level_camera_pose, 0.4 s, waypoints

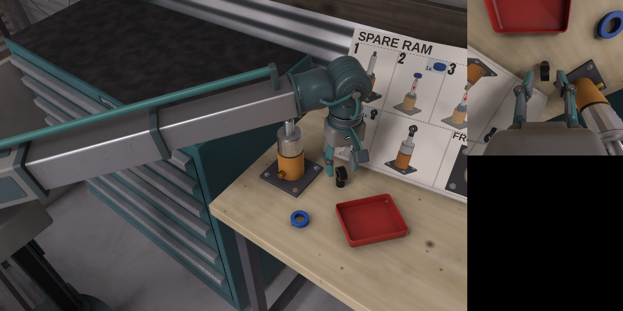R 146 704 647, 0 100 0, -98 0 -18, 42. Base. Camera 1646, -9 70 71, 99 13 0
R537676412500600500402500482042 B500500500

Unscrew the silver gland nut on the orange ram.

R534640413500600500401500514074
